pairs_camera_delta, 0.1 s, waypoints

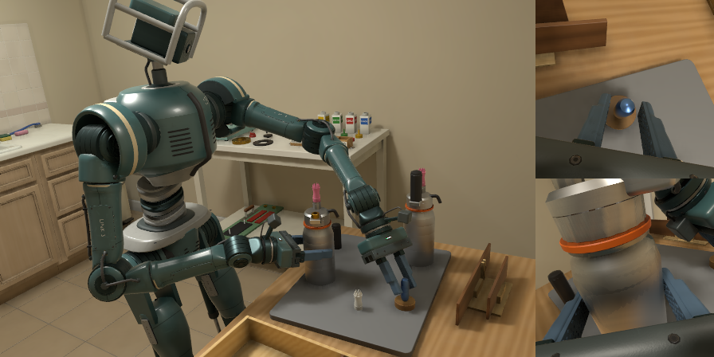R 130 168 1118, 96 -2 29, 28 28 -92, 74. L 299 236 994, 36 89 -29, -87 21 -45, 33. Base. Camera 631, -9 -94 -32

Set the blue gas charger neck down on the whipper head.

R: position x=+0 y=+0 z=+0 rotation rx=+0.0 ry=-0.1 rz=-0.2 grip=-9 | L: position x=+1 y=+1 z=+1 rotation rx=+0.0 ry=+0.6 rz=-0.1 grip=-33 | base forward=+0 left=+0 turn_left=+0.0
